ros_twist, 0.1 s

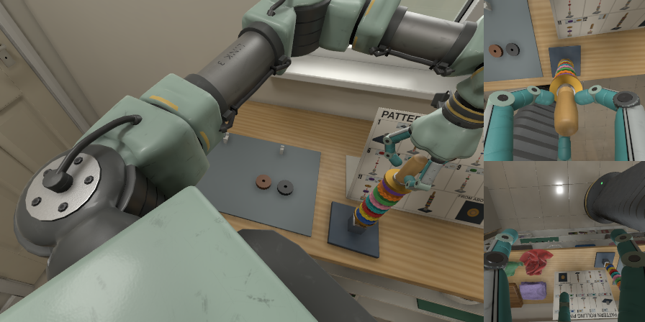R 385 -401 464, 0 0 -100, 0 100 0, 142, tips 0 -82 147, 71 41 147, -71 41 147. L 501 31 304, -1 0 -100, 83 -56 -1, 33, tips 0 24 132, 21 -12 132, -21 -12 132. Base. Head 48 52. Camera 76 53 693, 40 45 -79, 74 -67 0

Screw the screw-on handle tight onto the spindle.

right_twist: {linear: {x: 0.000, y: 0.000, z: 0.000}, angular: {x: 0.00, y: 0.00, z: 0.00}}
right_gripper: {position: 0.142}
right_thumb: {thumb_x: 0.000, thumb_y: 0.000, thumb_z: 0.000}
right_index: {index_x: 0.000, index_y: 0.000, index_z: 0.000}
right_middle: {middle_x: 0.000, middle_y: 0.000, middle_z: 0.000}
left_twist: {linear: {x: 0.002, y: -0.004, z: 0.000}, angular: {x: -0.01, y: 0.00, z: 1.89}}
left_gripper: {position: 0.032}
left_thumb: {thumb_x: 0.000, thumb_y: 0.000, thumb_z: 0.000}
left_index: {index_x: 0.000, index_y: 0.000, index_z: 0.000}
left_middle: {middle_x: 0.000, middle_y: 0.000, middle_z: 0.000}
cmd_vel: {linear: {x: 0.000, y: 0.000}, angular: {z: 0.00}}
head: {pan: 0.00, tilt: 0.00}
